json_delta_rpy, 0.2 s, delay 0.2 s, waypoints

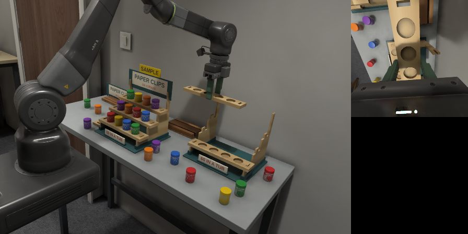R 607 -226 1053, 0 1 -100, 100 1 0, 49. Base. Camera -256 -732 1358, 73 57 -38, 64 -76 9

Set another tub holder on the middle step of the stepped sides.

{"arm": {"position": {"x": -20.0, "y": -82.0, "z": -49.6}, "rotation": {"roll": -0.7, "pitch": 0.0, "yaw": -1.7}, "grip": 0.34}, "base": {"forward": 0.0, "left": 0.1, "turn_left": 0.0}}
